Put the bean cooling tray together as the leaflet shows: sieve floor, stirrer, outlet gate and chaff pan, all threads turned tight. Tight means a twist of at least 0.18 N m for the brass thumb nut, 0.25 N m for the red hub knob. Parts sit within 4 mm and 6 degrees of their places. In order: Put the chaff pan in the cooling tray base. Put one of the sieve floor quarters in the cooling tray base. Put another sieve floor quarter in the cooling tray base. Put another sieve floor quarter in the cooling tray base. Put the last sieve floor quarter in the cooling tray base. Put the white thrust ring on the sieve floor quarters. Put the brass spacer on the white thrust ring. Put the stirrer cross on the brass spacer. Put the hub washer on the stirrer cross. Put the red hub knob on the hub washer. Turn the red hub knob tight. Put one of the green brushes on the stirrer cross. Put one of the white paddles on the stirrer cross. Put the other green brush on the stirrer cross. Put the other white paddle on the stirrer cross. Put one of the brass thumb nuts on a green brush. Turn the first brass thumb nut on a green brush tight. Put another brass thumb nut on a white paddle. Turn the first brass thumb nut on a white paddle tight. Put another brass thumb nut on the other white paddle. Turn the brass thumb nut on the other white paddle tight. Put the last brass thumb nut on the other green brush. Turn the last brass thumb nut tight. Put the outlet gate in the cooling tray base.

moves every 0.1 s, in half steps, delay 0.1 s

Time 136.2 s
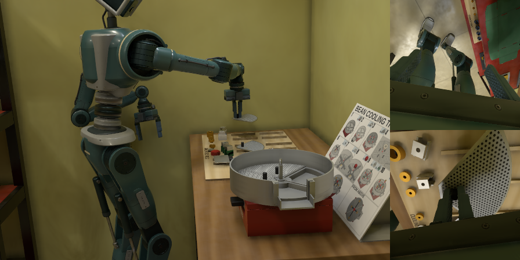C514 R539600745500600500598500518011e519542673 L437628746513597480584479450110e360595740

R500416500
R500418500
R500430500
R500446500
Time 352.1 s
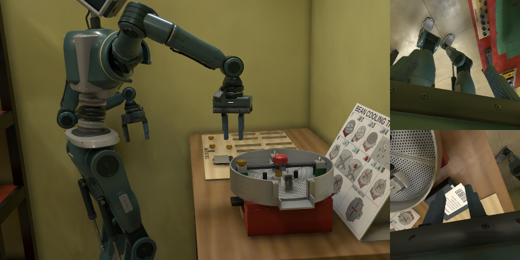C514 R520586581501600500402501519034e456494566 L423628740512597480584479449110e345595735

R490516628500460500500e528518503
R492516628500462500500
R492516628502462500500
R490516628502460502500
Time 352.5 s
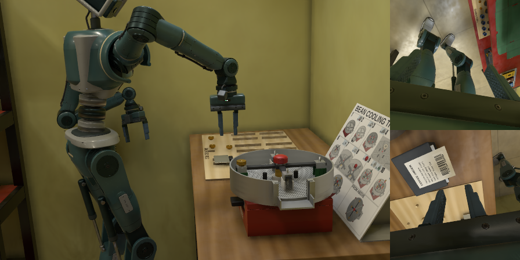C514 R518589608500600500400500490034e463499567 L423628740512597480584479449110e345595735

R490518628500460502500
R492518626500460500500
R490516628502460500500
R490516628502462500500
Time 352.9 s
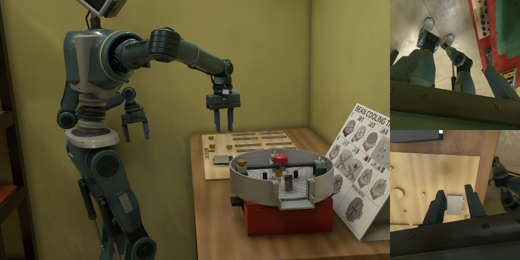C514 R516592635500600500408500462034e477519570 L423627740512597480584479449110e345595735

R492516628500462500500e572644564
R492516628500460500500
R490516630500460500500
R488518630500460500500
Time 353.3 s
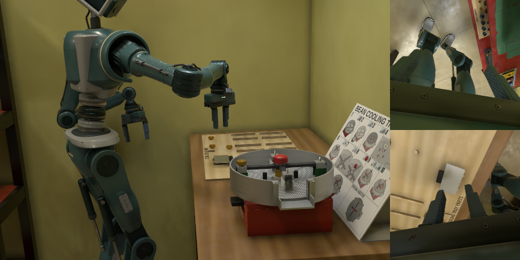C514 R514595658500600500420500440034e491547587 L423628740512597480584479449110e345595735

R490516628500460500500
R490516628500460500500
R488516628502460500500e535530619
R488516628502460500500e535506615
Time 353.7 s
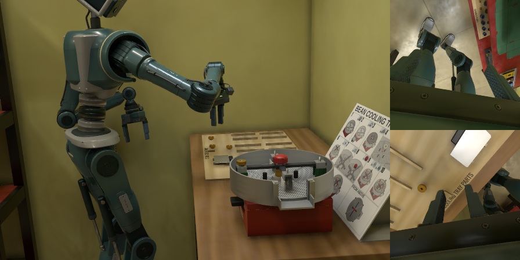C514 R512599685500600500441500419034e500559612 L423627740512597480584479449110e345595735

R490516628502460500500
R492516626502462500500
R490516628502460500500
R490516626502460500500
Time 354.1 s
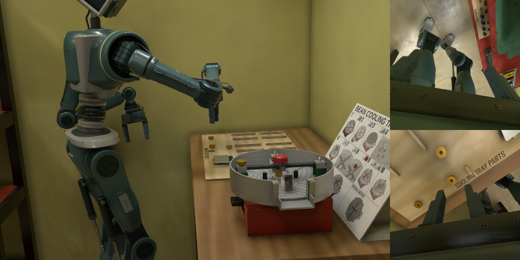C514 R510602715500600500470500405034e504559638 L423628740512597480584479449110e345595735

R490516626502462500500
R492518624500462500500
R492528612502466500500
R494540593502472500500
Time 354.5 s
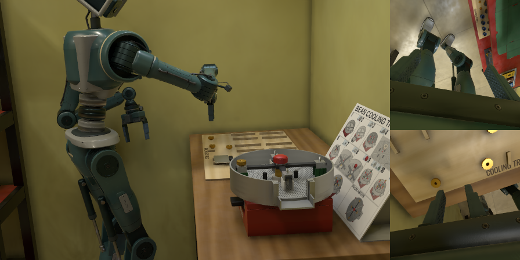C514 R508606738500600499494499400034e500556663 L423628740512597480584479449110e345595735

R496548559502482500500
R499546530502490498500
R501532510
R502512502502500500500
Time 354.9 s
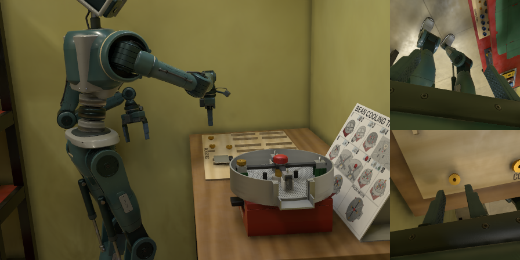C514 R507615746501600500503500400034e495556672 L423628740512597480584479449110e345595735

hold
hold
R500522500
R498542498
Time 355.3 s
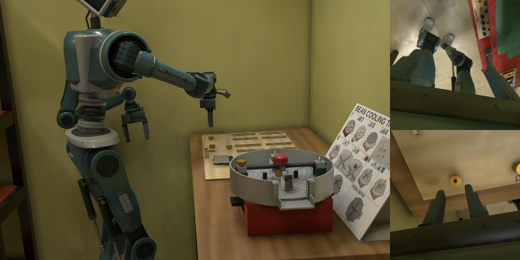C514 R507616746500600500503500400034e494557672 L423627740512597480584479449110e345595735

R498554498
R500552500
R500548500
R500540500
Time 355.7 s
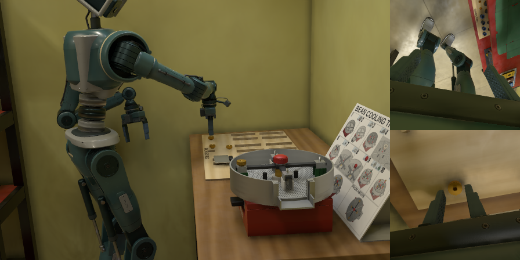C514 R507627746500600500503500400034e491561673 L423628740512597480584479449110e345595735

R500524500
hold
hold
R500498500500500500480
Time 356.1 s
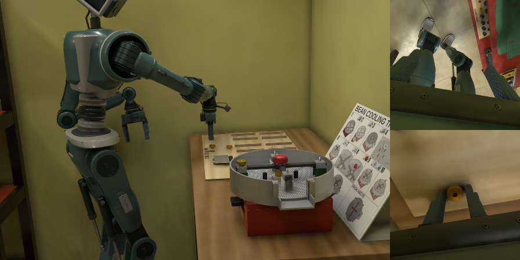C514 R507630746500600500503500400034e490562674 L423628740512597480584479449110e345595735

hold
hold
hold
hold
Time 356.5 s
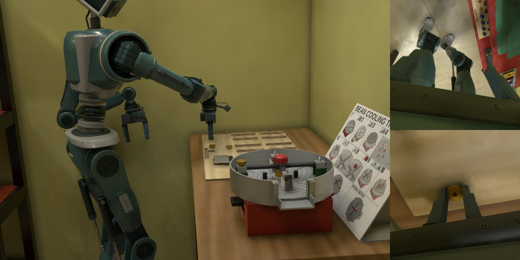C514 R507630746500600500503500400025e490562674 L423628740512597480584479449110e345595735

hold
R500480500
R500458500
R502434500
R500420500
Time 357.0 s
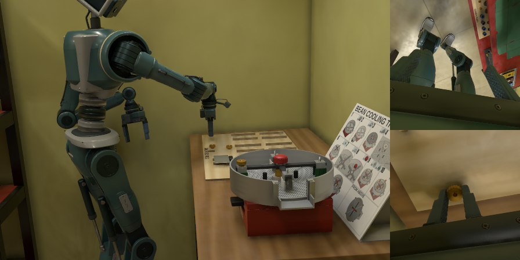C514 R507620746500600500503500400025e493559672 L423628740512597480584479449110e345595735

R500412500
R500412500
R500412500
R500412502
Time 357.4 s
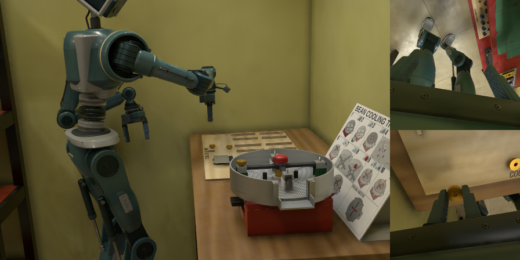C514 R507604746500600500503500400025e497552671 L423628740512597480584479449110e345595735

R500412502
R500416500
R500426500
R498446500
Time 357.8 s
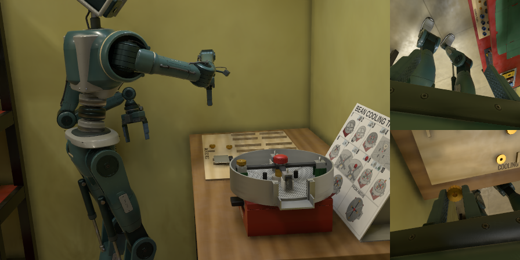C514 R507586746500600500503500400025e500544672 L423628740512597480584479449110e345595735

R498470502
hold
hold
hold
hold
